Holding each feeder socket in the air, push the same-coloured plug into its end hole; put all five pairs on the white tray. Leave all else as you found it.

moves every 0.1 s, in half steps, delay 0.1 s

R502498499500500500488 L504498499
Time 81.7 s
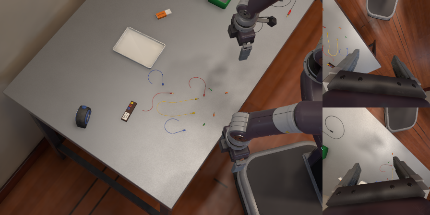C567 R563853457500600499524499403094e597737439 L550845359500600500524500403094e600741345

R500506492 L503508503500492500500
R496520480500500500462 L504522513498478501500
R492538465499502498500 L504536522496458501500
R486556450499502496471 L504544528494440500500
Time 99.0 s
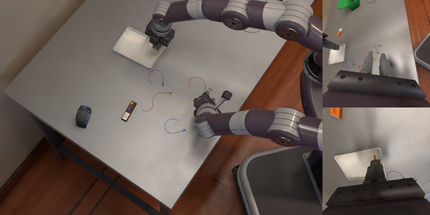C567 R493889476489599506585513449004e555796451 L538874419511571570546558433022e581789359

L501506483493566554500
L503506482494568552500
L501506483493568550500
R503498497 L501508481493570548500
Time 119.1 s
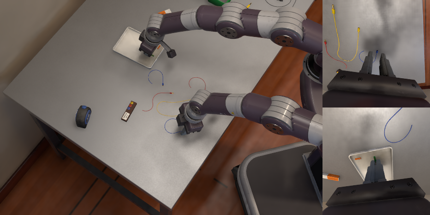C567 R485891471484598510448500414004e552798447 L516891397479598500527505404023e579795369

hold
R501506498
R501512498
R503512497
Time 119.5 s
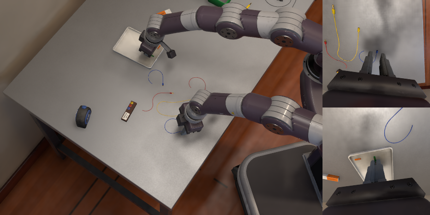C567 R485892471484598510448500415004e552799447 L517891397479598500527505404023e579795369

R504508499501500502510
R504502499501500502506
R504494499 L501498498500500500490
R503474497500504500503 L495508495
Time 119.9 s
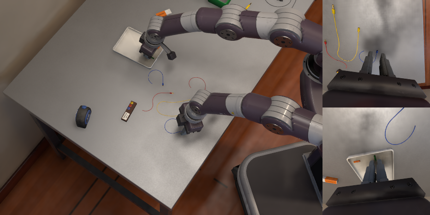C567 R485894471483598510448500415010e552801447 L516891397479598500527505404023e579795369

R506456492498512499509 L488518495498498501500
R515446473497534497500 L493518496
R526448451496558495504 L499508496
R533462434496572495500 L503504497
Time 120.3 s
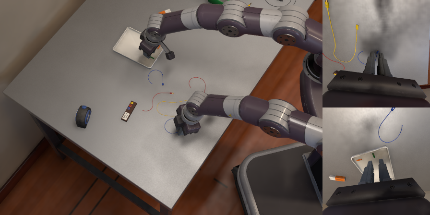C567 R486886467487598512434500425023e552794446 L514894396479598498528504404013e579801369

R536482429498576494500 L503502497
R537500427499574496500 L502502499
R537512427502570499500
R530524437502558501500
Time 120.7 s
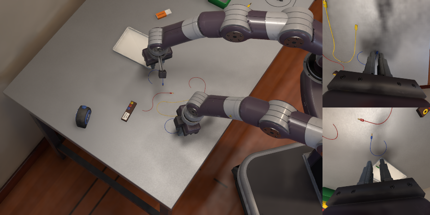C567 R494883453497599515405501470023e552786437 L514895396479598498528504404013e579801369

R524534452503546503500
R517538472501526502500
R507530488501510502500
R503516497
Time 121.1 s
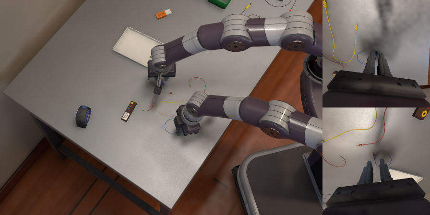C567 R498890444500598517400501497023e552788430 L514895396479598498528504404013e579802369

R502504499
hold
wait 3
R500498500
hold
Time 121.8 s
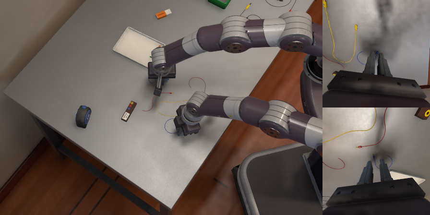C567 R498892444500598518400500498023e551790430 L514895396479598498528504404013e579802369

hold
hold
R507510496500502500497
R511520495500504500500
R509518495
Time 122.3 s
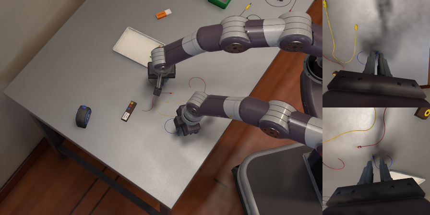C567 R498893444500598518400500498020e551791430 L514895396479598498528504404013e579802369

R503510497
R501504498
R502502499
hold
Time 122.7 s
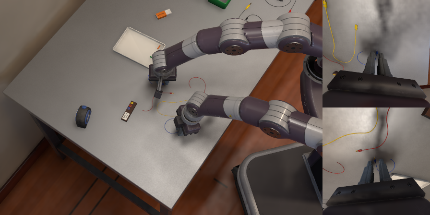C567 R499896444500598518400500500020e551793430 L514895396479598498528504404013e579802369

R502500499
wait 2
R502498499 L502500499
R502496499 L502498499
hold
R504498501500500500480 L502496499502500501487
